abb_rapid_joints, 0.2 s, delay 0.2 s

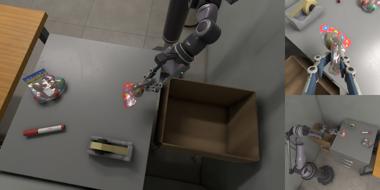R joints -50 44 153 -37 68 -116, 447 321 833, 67 -8 -74, -11 -99 1, 27. Camera 598 475 1357, -21 -25 -95, -82 58 3
MoveAbsJ [-49.7,43.9,153.4,-37.4,68.1,-116.5], vmax, fine, tool0;
g_MoveTo 26.9;

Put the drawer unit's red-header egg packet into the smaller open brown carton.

MoveAbsJ [-49.5,43.8,153.8,-37.3,67.3,-116.9], vmax, fine, tool0;
g_MoveTo 23.5;
